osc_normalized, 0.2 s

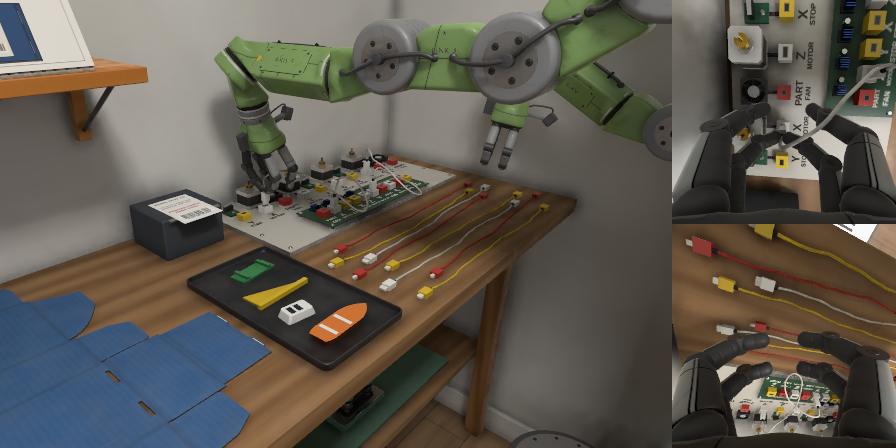R 403 -183 88, 12 12 -98, -34 94 7, 27, tips 18 -22 131, 18 22 131, -18 21 131, -18 -21 131. L 710 177 66, 7 -29 -96, -100 -1 -7, 38, tips 19 31 146, 18 -23 146, -18 -10 144, -18 6 142. Base. Camera -28 831 416, 60 -69 -41, -75 -66 1

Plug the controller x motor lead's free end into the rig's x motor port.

[0.000, 0.000, 0.000, 0.000, 0.000, 0.000, 0.57, 0.000, 0.000, 0.000, 0.000, 0.000, 0.000, 0.000, 0.000, 0.000, 0.000, 0.000, 0.000, 0.001, -0.002, -0.017, 0.000, 0.000, 0.000, 0.40, 0.000, 0.000, 0.000, 0.000, 0.000, 0.000, 0.000, 0.000, 0.000, 0.000, 0.000, 0.000, 0.000, 0.000, 0.000]
